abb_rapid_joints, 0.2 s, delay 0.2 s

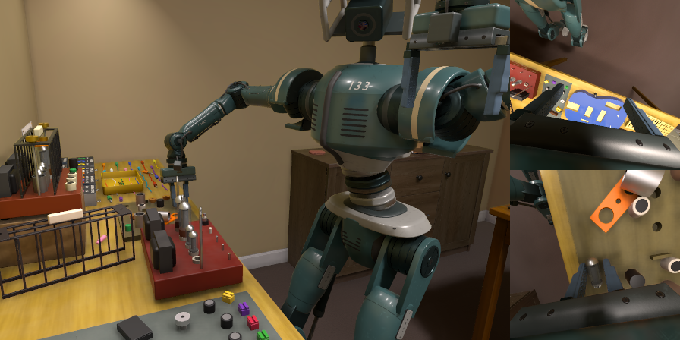R joints 51 92 -82 97 -81 58 -82, 324 -492 16, 2 18 -98, 99 -13 0, 30. L joints 23 126 11 122 -41 99 -148, 252 332 408, 0 0 -100, 0 100 0, 110. Torso joints 415. Base. Camera 767 612 437, -54 -80 -25, -83 56 2
T_ROB_R: MoveAbsJ [51.5,91.8,-81.6,97.5,-81.1,58.2,-82.2], vmax, fine, tool0;
T_ROB_R: g_MoveTo 29.5;
T_ROB_L: MoveAbsJ [22.9,126.3,11.0,122.0,-41.5,98.8,-147.9], vmax, fine, tool0;
T_ROB_L: g_MoveTo 110.0;
Set_torso [415.4];
Set_base [0.0,0.0,0.0];

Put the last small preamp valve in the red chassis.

T_ROB_R: MoveAbsJ [51.4,89.7,-79.9,106.5,-104.3,65.7,-61.4], vmax, fine, tool0;
T_ROB_L: MoveAbsJ [23.0,126.3,11.0,122.0,-41.5,98.8,-147.9], vmax, fine, tool0;
